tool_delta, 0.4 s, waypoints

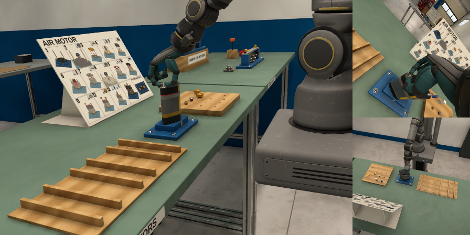R -44 182 873, -2 100 -4, -91 -1 41, 6, tips 15 25 91, 15 50 92, 5 38 54. Base. Camera 306, -2 29 96, 100 5 0

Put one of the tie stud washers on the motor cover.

R479499469500500500511t499492500i499509499m500499504 B500500500
